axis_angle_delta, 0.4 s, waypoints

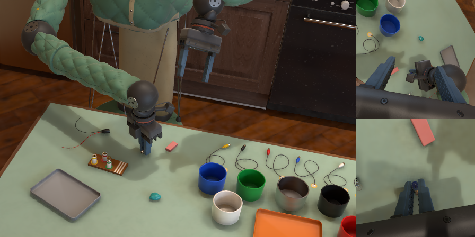R 762 374 20, -6 5 -100, 47 88 1, 10. L 693 480 283, 61 7 -79, 56 -74 36, 70. Camera 1891 827 1120, -74 -24 -62, -36 93 7

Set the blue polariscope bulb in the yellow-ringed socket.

right position: 3.2 -3.3 4.8; rotation: 0.59 0.78 -0.20 28.2; gripper: 0.7
left position: 0.1 0.0 0.0
